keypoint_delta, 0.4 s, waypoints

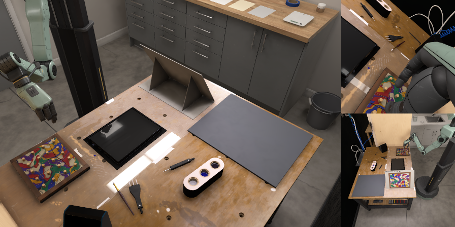R -512 825 835, 2 100 -2, 77 -3 -63, 18, tips 19 30 149, 20 81 150, 8 53 89, -13 49 79. Base. Camera 1027, 0 69 72, 100 0 0

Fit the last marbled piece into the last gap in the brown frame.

done
